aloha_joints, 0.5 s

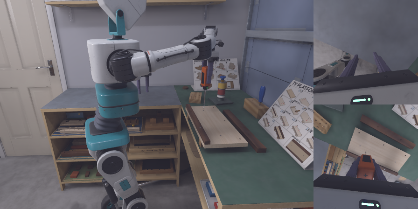R joints 100 7 -85 59 -84 101 54, 546 -33 262, -1 0 -100, -2 -100 0, 42. L joints 68 96 -81 126 84 -78 -43, 298 418 97, 0 0 -100, 96 27 0, 60. Torso joints 387. Base. Camera -84 -960 542, 31 88 -36, 94 -34 -2
[1.188, 1.683, -1.420, 2.207, 1.468, -1.365, -0.756, 0.47, 1.738, 0.114, -1.478, 1.022, -1.474, 1.757, 0.942, 0.33, 0.387, 0.000, 0.000, 0.000]

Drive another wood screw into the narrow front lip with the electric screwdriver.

[1.186, 1.690, -1.421, 2.209, 1.467, -1.359, -0.760, 0.47, 1.739, 0.103, -1.479, 1.010, -1.474, 1.760, 0.940, 0.25, 0.387, -0.021, 0.001, -0.066]
